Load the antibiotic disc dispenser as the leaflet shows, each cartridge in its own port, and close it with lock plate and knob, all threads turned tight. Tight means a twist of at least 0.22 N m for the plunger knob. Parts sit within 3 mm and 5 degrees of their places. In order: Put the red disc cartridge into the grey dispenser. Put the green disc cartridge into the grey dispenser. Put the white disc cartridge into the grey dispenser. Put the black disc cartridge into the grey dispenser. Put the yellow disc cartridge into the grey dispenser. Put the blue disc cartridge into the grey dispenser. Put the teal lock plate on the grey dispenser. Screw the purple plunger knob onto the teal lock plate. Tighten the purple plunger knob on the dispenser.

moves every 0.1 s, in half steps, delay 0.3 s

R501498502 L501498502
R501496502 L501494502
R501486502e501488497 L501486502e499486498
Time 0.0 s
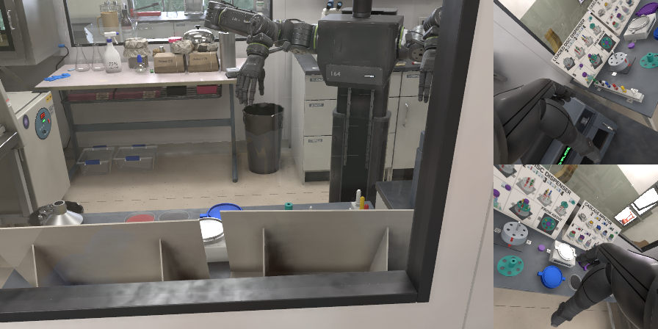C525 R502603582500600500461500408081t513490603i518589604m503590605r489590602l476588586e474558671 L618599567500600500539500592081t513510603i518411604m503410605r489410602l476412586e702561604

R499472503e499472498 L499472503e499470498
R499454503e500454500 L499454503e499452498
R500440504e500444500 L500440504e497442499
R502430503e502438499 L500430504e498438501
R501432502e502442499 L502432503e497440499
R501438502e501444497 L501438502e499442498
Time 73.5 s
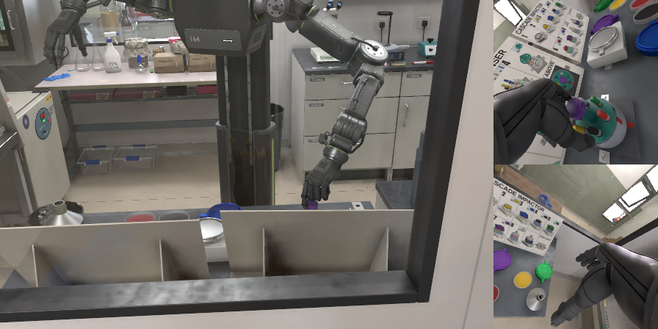C525 R384565557500600500461500408081t513490603i518589604m503590605r489590602l476588586e355520646 L538653518501600500577499564043t513496604i509418604m505463562r492466555l482467550e584580594

L538498494500466500500i498516502
L531498473500464500500i494517502
L519502457500462500500i491514501
L496504452500460500500i492502500
L471504461500462500500i495495500
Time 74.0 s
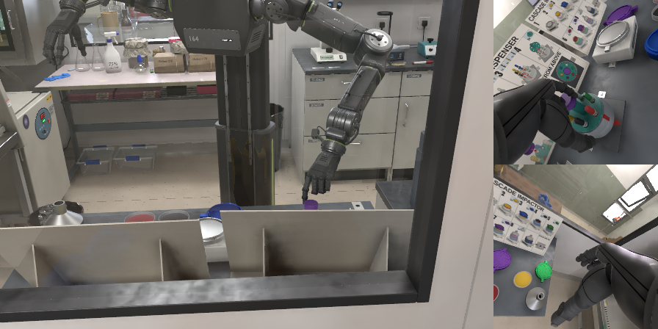C525 R383565558500600500461500408081t513490603i518589604m503590605r489590602l476588586e355520646 L540653525500600500561500579042t513496604i522420605m505463562r492466555l482467550e589575599

L450502480499462498500i496489500
L437500499499464498500i497486499
L433500524500464500500i497484499
L441498542500466500500i499494499
L470496552499466498500i501501500
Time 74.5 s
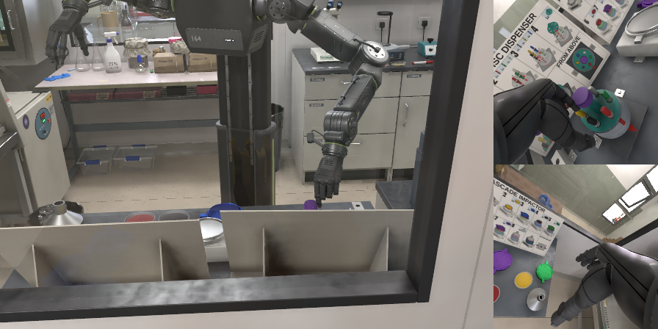C525 R385565557500600500461500408081t513490603i518589604m503590605r489590602l476588586e356520645 L542653517500600500540500592032t513496604i512439606m505463562r492466555l482467550e585585600

L496496553497466499500i501505501
L519500542498466501500i502508501
L535500526500464500500i500511501
L541500504500464500500i497512501
L542502485502462499500i494511501
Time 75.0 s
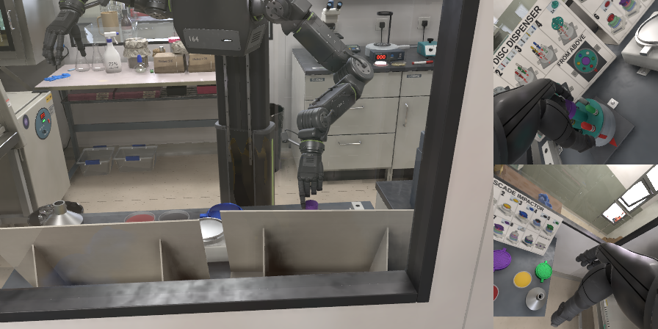C525 R383565558500600500461500408081t513490603i518589604m503590605r489590602l476588586e355520646 L531653523500600500518500598044t513496604i512416604m505463562r492466555l482467550e578596608

L530502464500462500500i494501500
L510502453500462500500i495495500
L486502451500462500500i496491500
L462502457499464498500i498488500
L444500474500466500500i499488499
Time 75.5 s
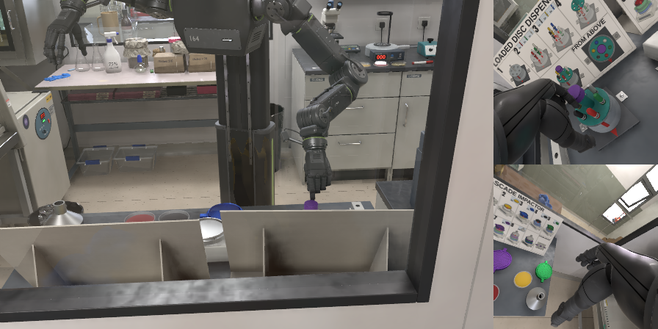C525 R384565558500600500461500408081t513490603i518589604m503590605r489590602l476588586e356520646 L538653525500600500495500600034t513496604i514436605m505463562r492466555l482467550e575600613

L434498494500466500500i500494499
L443496516500466500500i501499500
L457496534499466498500i502502501
L476496543499466498500i502507501
L497498543500466500500i501511502e461524529
